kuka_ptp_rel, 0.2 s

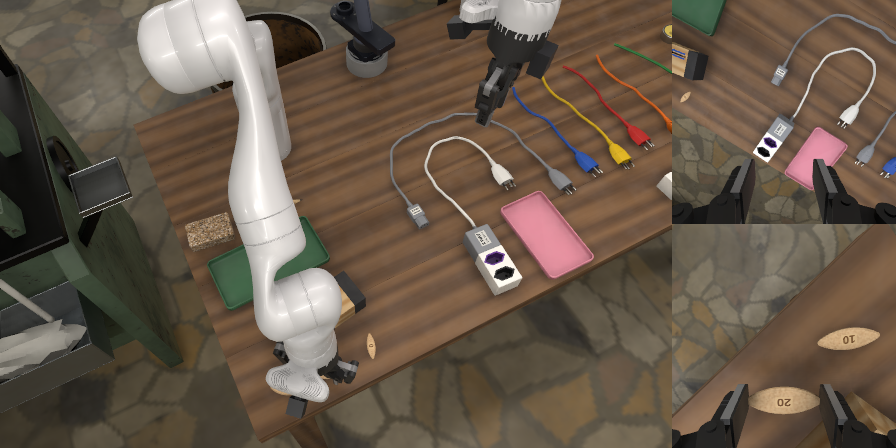R joints -32 47 -11 88 10 46 -38, 539 -554 897, 0 1 -100, -82 -57 -1, 55. L joints 55 39 19 48 -17 89 121, 457 -132 1182, 2 -13 -99, -31 94 -13, 45. Camera 778 -645 1819, -42 27 -87, 62 78 -5

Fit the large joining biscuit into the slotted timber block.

R: PTP_REL {A1 -2.66, A2 -1.94, A3 -1.27, A4 -1.12, A5 -3.93, A6 3.25, A7 -0.45}
R: GRIP(47.4)
L: PTP_REL {A1 1.15, A2 0.94, A3 0.41, A4 1.65, A5 -3.59, A6 -6.31, A7 -11.13}
L: GRIP(21.8)
